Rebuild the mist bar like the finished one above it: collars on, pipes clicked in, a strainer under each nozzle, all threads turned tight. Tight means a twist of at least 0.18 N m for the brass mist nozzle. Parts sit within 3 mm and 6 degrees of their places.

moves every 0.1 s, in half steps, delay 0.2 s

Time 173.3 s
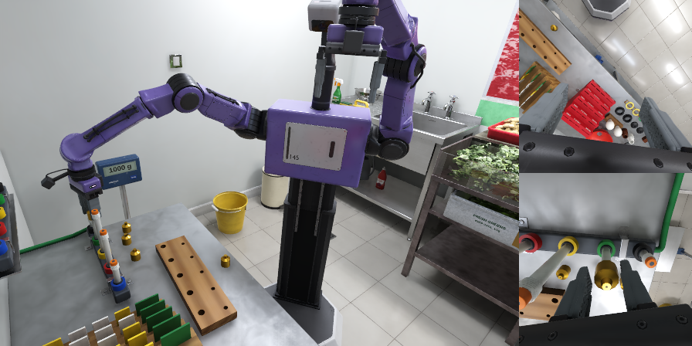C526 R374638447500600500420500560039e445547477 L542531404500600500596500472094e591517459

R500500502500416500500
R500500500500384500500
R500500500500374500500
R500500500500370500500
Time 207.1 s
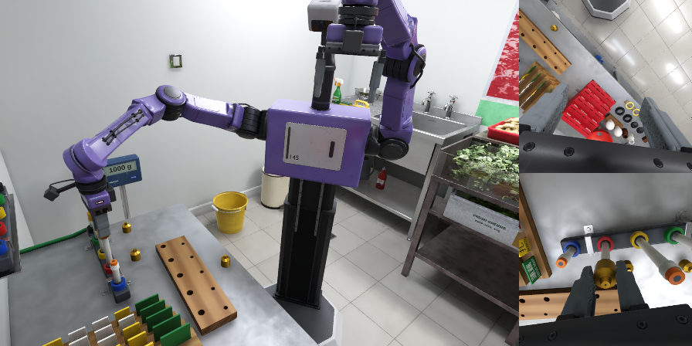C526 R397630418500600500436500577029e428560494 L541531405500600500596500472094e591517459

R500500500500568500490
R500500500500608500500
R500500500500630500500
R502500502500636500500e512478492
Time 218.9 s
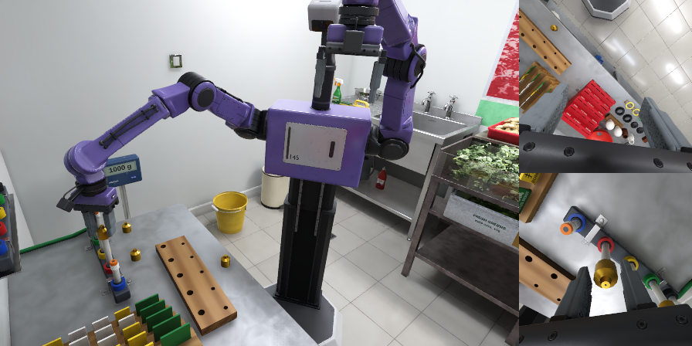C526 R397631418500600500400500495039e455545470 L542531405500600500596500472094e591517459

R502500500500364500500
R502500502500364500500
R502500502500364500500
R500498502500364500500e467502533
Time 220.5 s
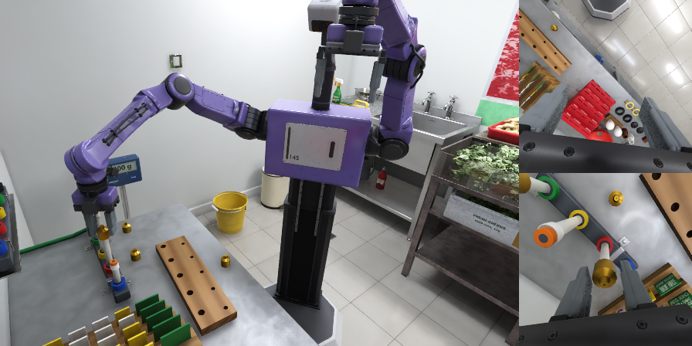C526 R397631418500600500599500517039e436549488 L541531405500600500596500472094e591517459

R500500500500364500500
R500500500500364500500
R500500500500364500500
R500500500500364500500e480528514
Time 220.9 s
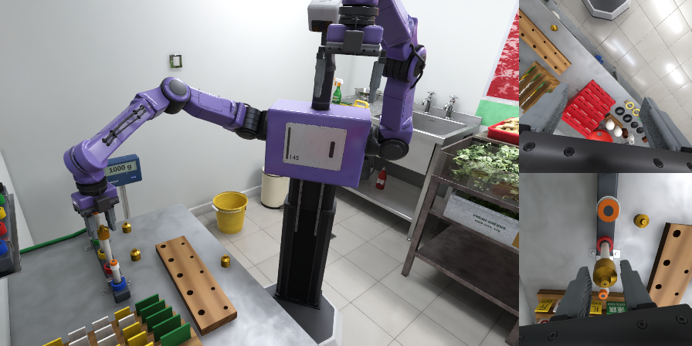C526 R397631418500600500556500583039e432553491 L542531405500600500596500472094e591517459

R500500498500364500500
R500500498500364500500
R500500498500372500500
R500500500500410500500
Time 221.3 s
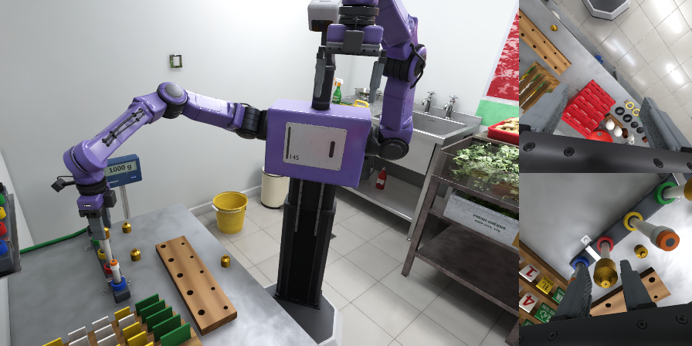C526 R397631418500600500478500598039e429558493 L542531405500600500596500472094e591517459

R500500500498454500500
hold
hold
R502498500500500500500
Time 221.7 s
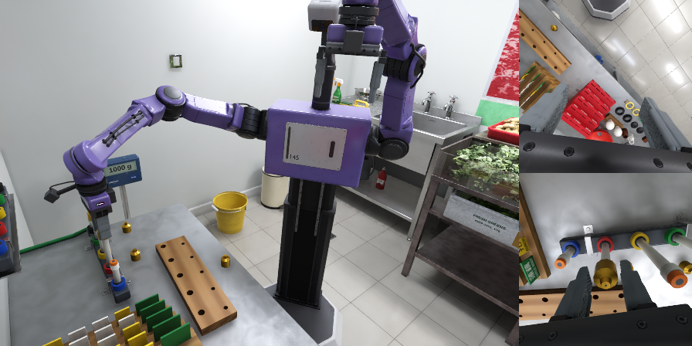C526 R397631418500600500434500575039e427560494 L542531405500600500596500472094e591517459

R502500500500500500483
hold
R500500500
hold
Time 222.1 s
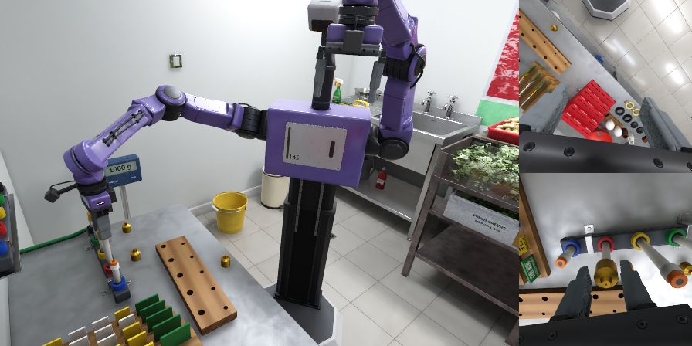C526 R397631418500600500434500575029e427560494 L542531405500600500596500472094e591517459

R500500500502508500500
R500500500502544500500
R500500500500588500490
R500500500500620500500e510482494
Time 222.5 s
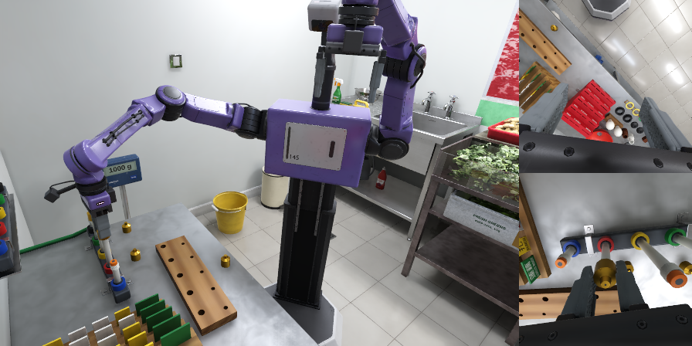C526 R397631418500600500436500577029e427560494 L541531405500600500596500472094e591517459

R502500500500632500500
R502500500502634500500
R502500500502636500500
R502500502502636500500e516478488
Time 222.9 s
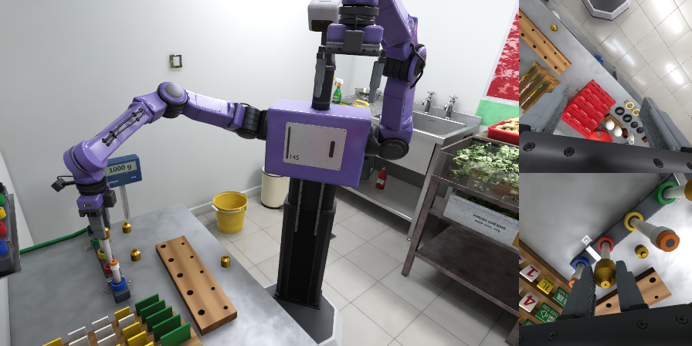C526 R397631418500600500498500600029e429557493 L542531405500600500596500472094e591517459

R502500502502636500500
R502500502502634500500
R502500502502634500500
R502500502502634500500
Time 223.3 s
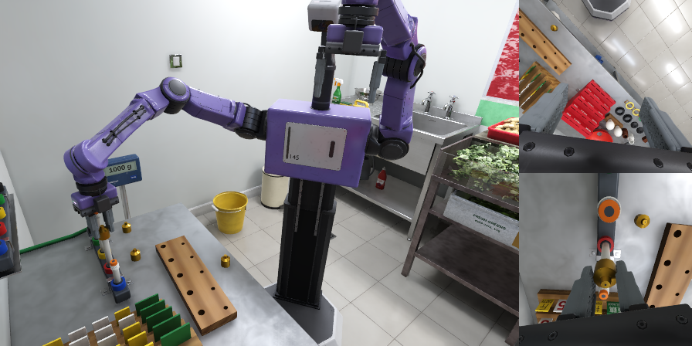C526 R397631418500600499571500570029e432553491 L541531405500600500596500472094e591517459

R502500500500636500500
R502500500500636500500e524482480
R502500500500636500500
R502500500500634500500
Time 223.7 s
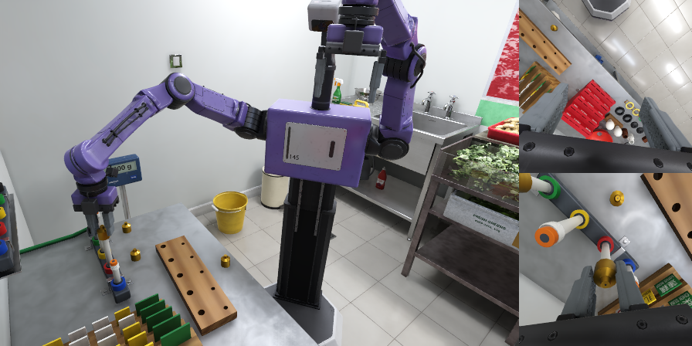C526 R397631418500600500600500497029e436549488 L541531405500600500596500472094e591517459

R502500500500634500500
R502500500500634500500
R502500498500636500500
R502500498500636500500
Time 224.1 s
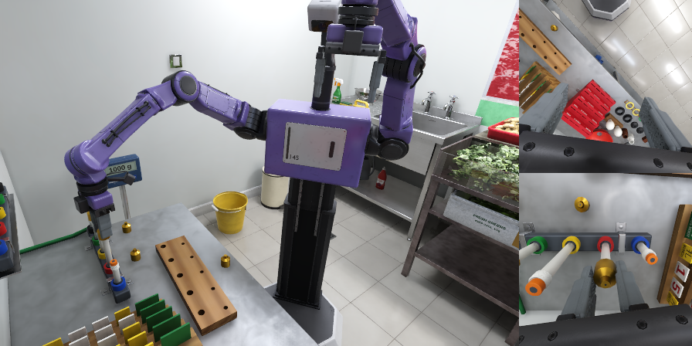C526 R397632418500600500567500426029e440546484 L541531405500600500596500472094e591517459

R502500498500636500500e526496475
R502500498500634500500
R500500498500634500500
R500500498500634500500
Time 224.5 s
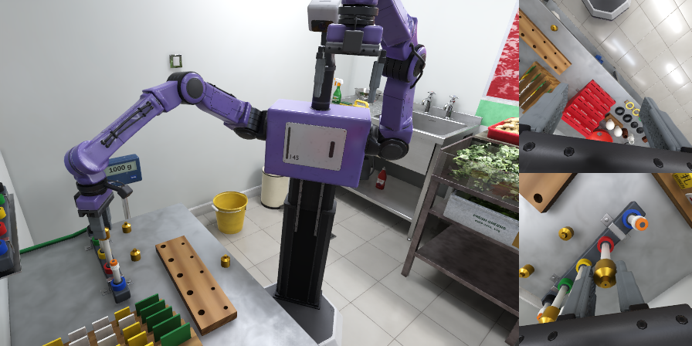C526 R397632418500600500492500400029e446544478 L541531405500600500596500472094e591517459

R500500500500634500500
R500500500500636502500
R500500500500628502500
R500500500500590502500
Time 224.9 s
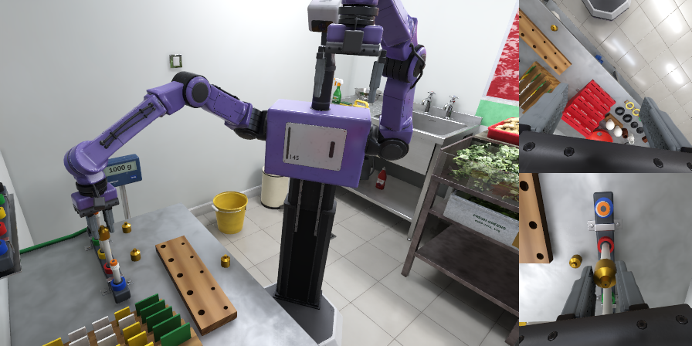C526 R397632418500600500423500436029e450544474 L541531405500600500596500472094e591517459

R500500500500548500500
hold
R500500500500506500500
hold
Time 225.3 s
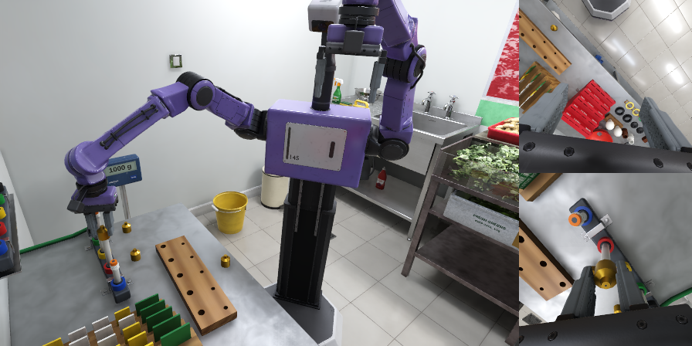C526 R397632418500600500402500480029e454544471 L542531405500600500596500472094e591517459

R500500500500502500521
R500500500500502500500
hold
hold
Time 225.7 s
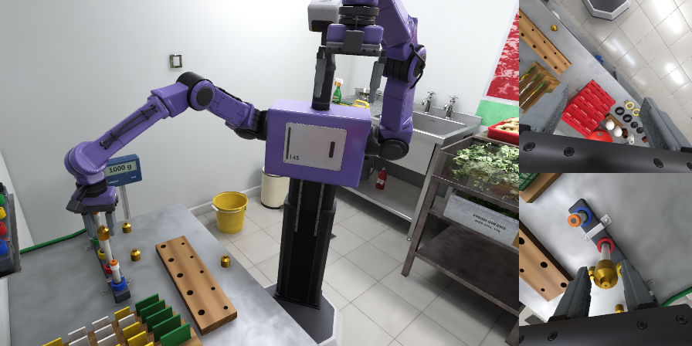C526 R397632418500600500402500481050e454545471 L542531405500600500596500472094e591517459

R500494502
R500468502
R502438506500496500500
R513422530500482500500
R525430562500468500500
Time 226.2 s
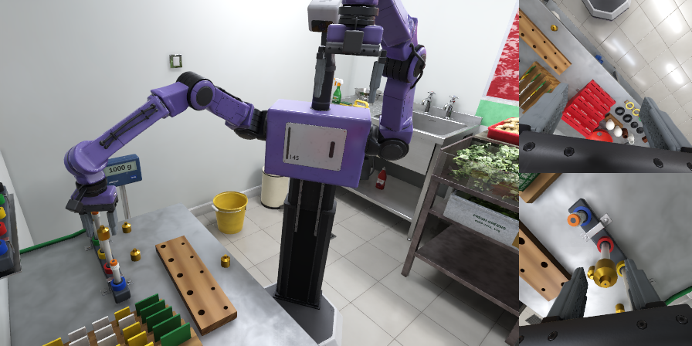C526 R397631418500600500402500481050e454544471 L541531405500600500596500472094e591517459

R536462589500458500500
R538500601500454500500
R534548589502454500500e501458556
R527584569502452498500e481488534
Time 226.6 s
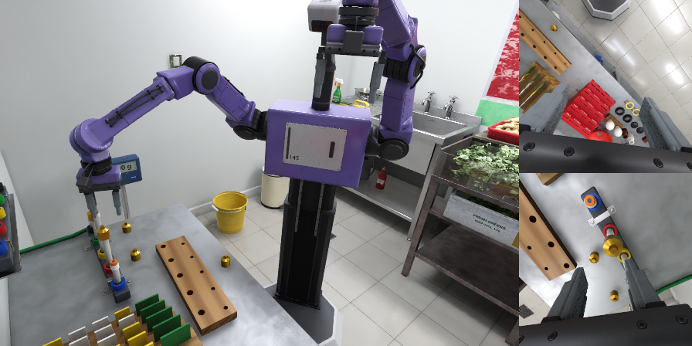C526 R400619426500600500406499467050e458533479 L542531404500600500596500472094e591517458

R517610542502452498500e464516511
R508620522500454498500
R504624510500454500500
R502620504500454500500
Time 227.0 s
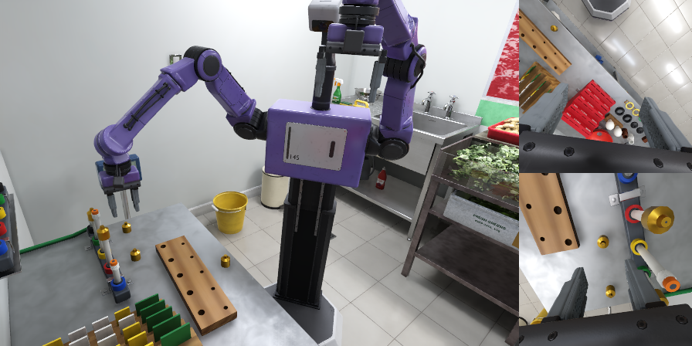C526 R405630439500600500419500442050e456528486 L542531405500600500596500472094e591517459

R502606502500454500500
R500586500500456500500
R500554500500470502500
hold
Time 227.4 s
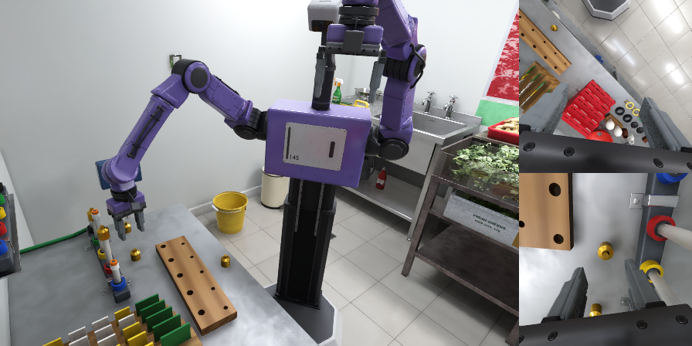C526 R406651440500600500438501422050e448538483 L542531405500600500596500472094e591517459

R502506500
R502500500498500500500
hold
hold
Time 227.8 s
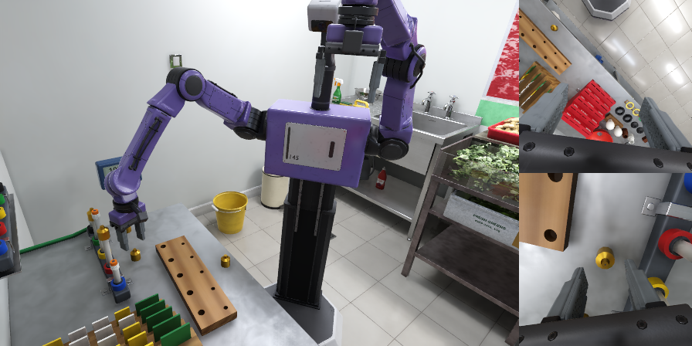C526 R406658440500600500449500414050e446542481 L541531405500600500596500472094e591517459

R500526500
R500552498
R502566498
R500560498
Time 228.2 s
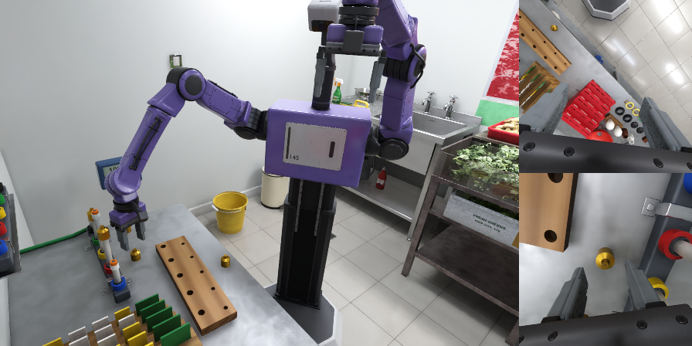C526 R406659440500600500449499414050e445542481 L541531405500600500596500472094e591517459

R502538500
R500518500500500500500
hold
hold
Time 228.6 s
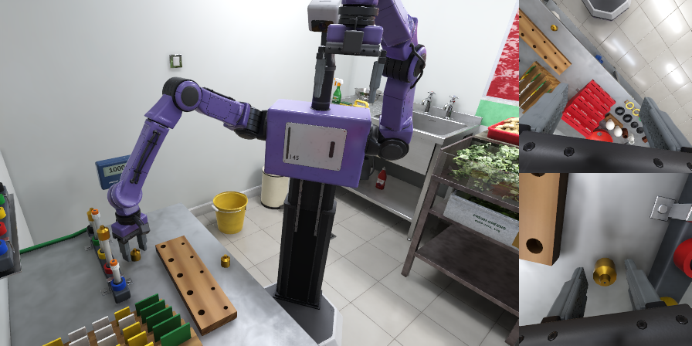C526 R406670440500600500449500414050e443549478 L541531404500600500596500472094e591517459

hold
R500500500500500500475
hold
hold
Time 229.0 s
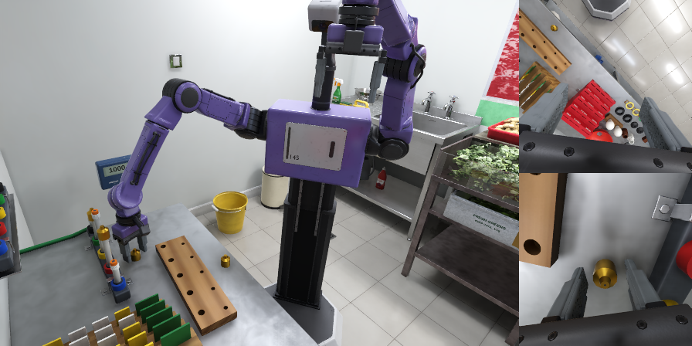C526 R406670440500600500449500414050e443550478 L542531405500600500596500472094e591517459

hold
R500496502500498500500
R500476500500490500495
R500450500500478500500
R500424498500466500500e505452538
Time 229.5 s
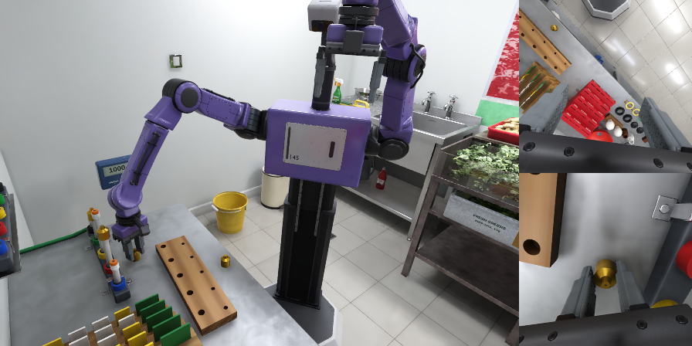C526 R406670440500600500449500414029e443550478 L542531405500600500596500472094e591517459

R498410500500458500500
R498402500500454500500
R494400500500454500500
R494400498502454500500
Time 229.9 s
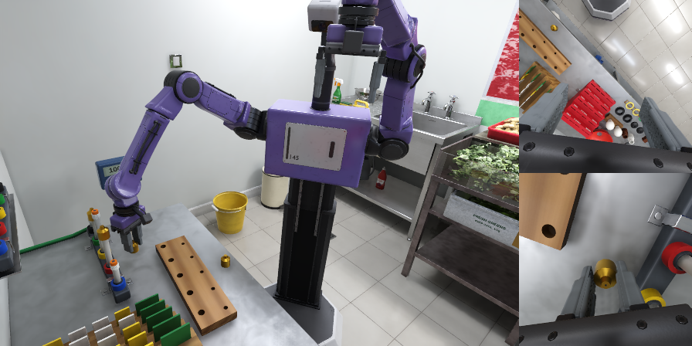C526 R406659440500600500464500407029e443543483 L541531405500600500596500472094e591517459

R490400496502454500500
R488400494502452500500
R484400494500452500500
R480402492500454500500e495484542
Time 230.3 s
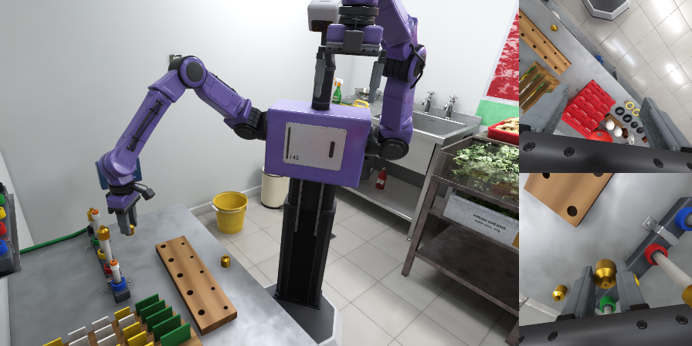C526 R404642439500600500492500400029e445534491 L541531405500600500596500472094e591517459

R474404491500454500500
R466410487500454500500
R456416483500454500500
R446426479500454500500
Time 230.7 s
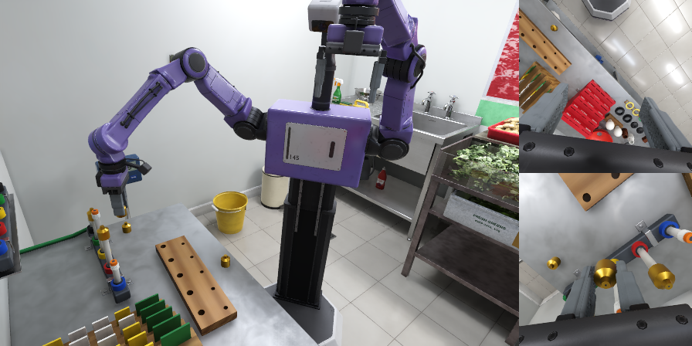C526 R401625438500600500520500402029e445531499 L542531405500600500596500472094e591517459

R438436479500454500500
R442462481500454500500
R452486483500456500500
R472500491500468500500
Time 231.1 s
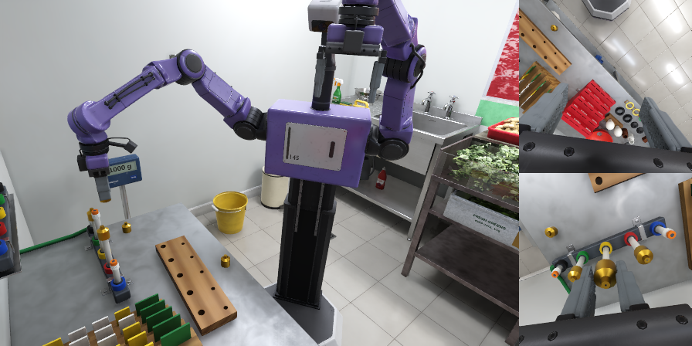C526 R392611435500600500546500411029e442534499 L542531405500600500596500472094e591517459

R488502494
hold
R502498500
hold
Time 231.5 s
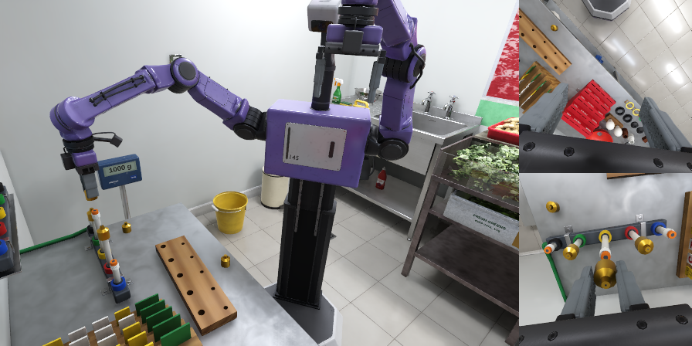C526 R386610433501600500564500423029e438539497 L541531404500600500596500472094e591517459

R500502500500500502500
R500522502492500512500
R500542504482500522500
R504556506477500530500e507468554
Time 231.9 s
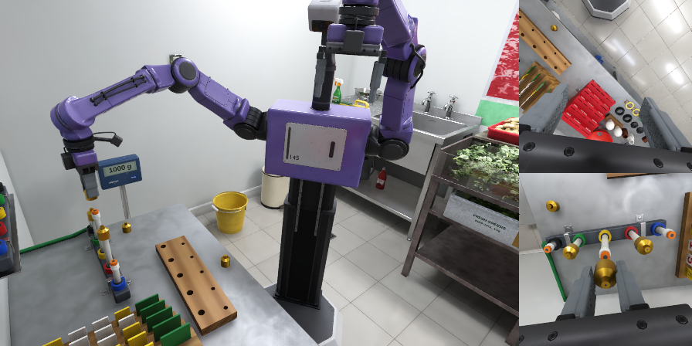C526 R386610433500600500564500423029e438539497 L542531405500600500596500472094e591517459

R506554506475500531500e509470548
R508542504480500520500
R506528502
R502518500
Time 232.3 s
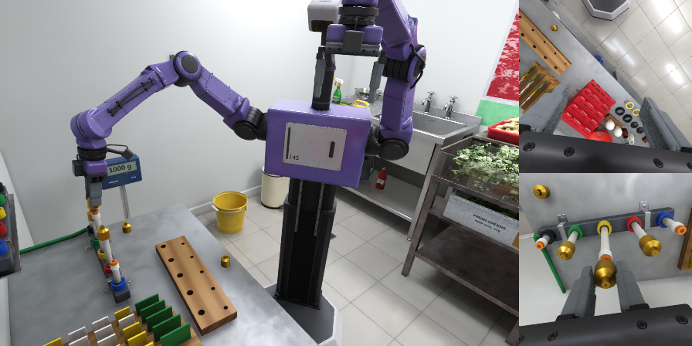C526 R386618434485598489564501423029e439534504 L541531405500600500596500472094e591517459

hold
R496506498
R494502496502500498500
R494502496510500490500
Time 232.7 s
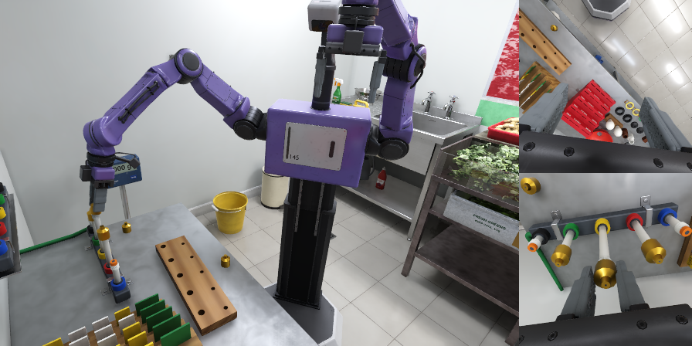C526 R387622434481597484564500423029e440533506 L541531404500600500596500472094e591517459

R496504496518500480500
R496506496523500472500
R498510496523500472500
R500510498518500480500
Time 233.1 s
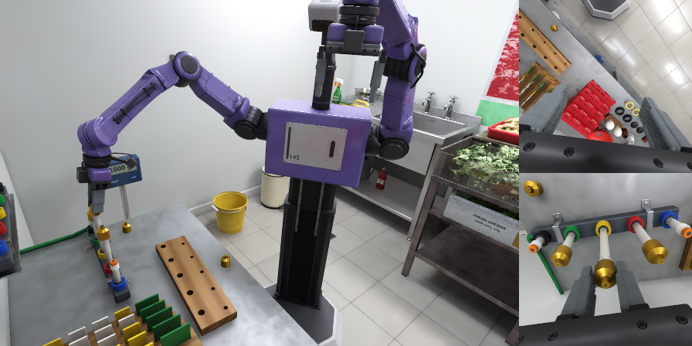C526 R386623433486598489564500423029e438536503 L542531405500600500596500472094e591517459

R502510500
R502506502
hold
hold
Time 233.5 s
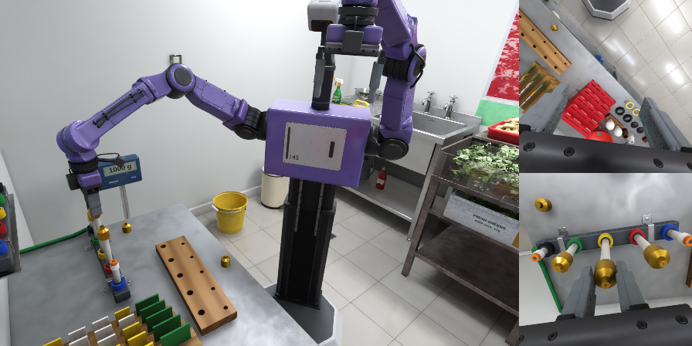C526 R386625433500600500564500423029e435543496 L541531404500600500596500472094e591517459

hold
hold
R500468500
R502434498
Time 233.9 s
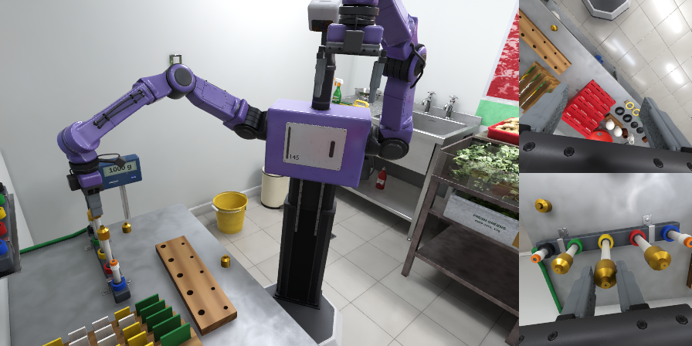C526 R386625433500600500564500423029e435543496 L542531405500600500596500472094e591517459

R508400490500496500500
R520396476500492500500
R543434447500484500500
R560484421500480500500
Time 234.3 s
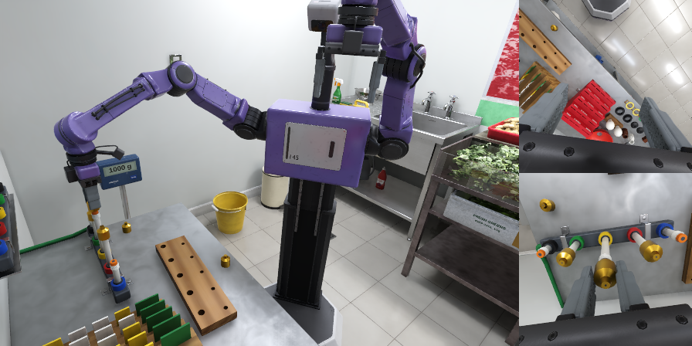C526 R386616433500600500564500423029e437540496 L541531405500600500596500472094e591517459

R574528403502476500500
R576548396500476500500e519530432
R574562401500474500500
R568572413498474500500
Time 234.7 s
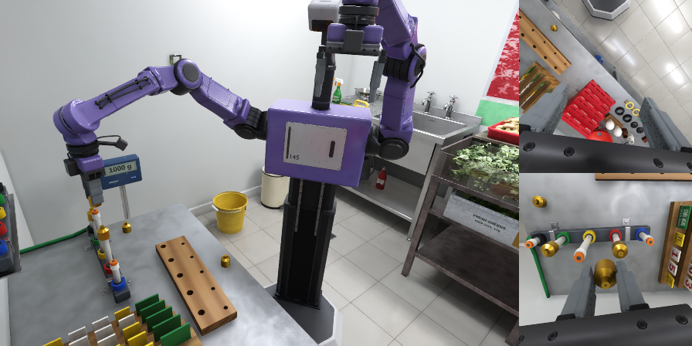C526 R395610422500600500572501430029e441539489 L542531405500600500596500472094e591517459

R551578435498474500500
R533576457498476500500
R516554478
hold
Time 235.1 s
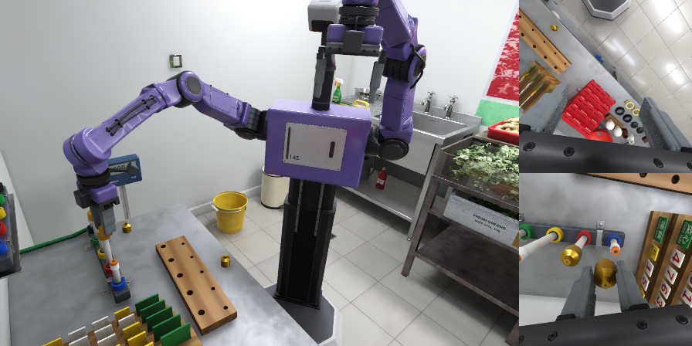C526 R407621406500600501582501442029e445546478 L542531405500600500596500472094e591517459

hold
hold
hold
R500522502488500506500
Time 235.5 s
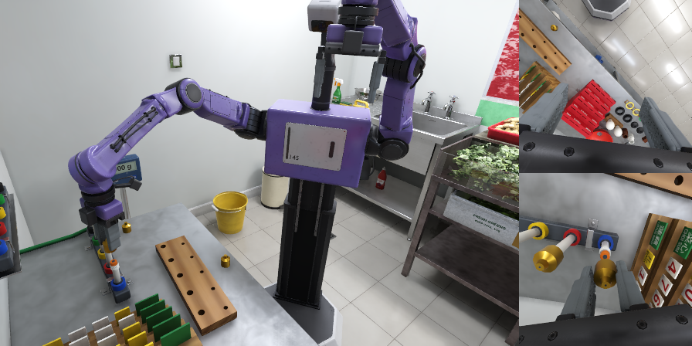C526 R409628403500600500585500448029e445550475 L541531404500600500596500472094e591517459

R500544504476500514500
R502558508466500521500
R504554508466498521500
R506540508476498514500
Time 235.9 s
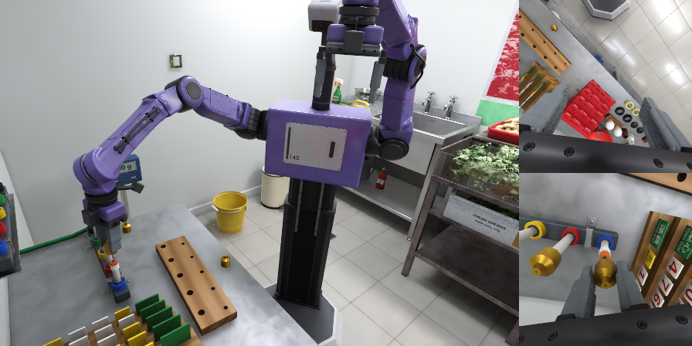C526 R409632403496600495585500448029e444548477 L542531404500600500596500472094e591517459

R504528504
R502516500
R500512498
R496506496
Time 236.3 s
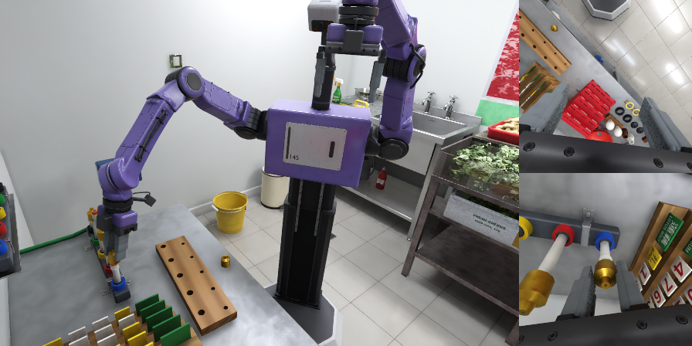C526 R409640404487597479586500449029e444543482 L542531405500600500596500472094e591517459

R496502494502500498500
R496502494512500492500
R498504494522500486500
R498506494530500481500
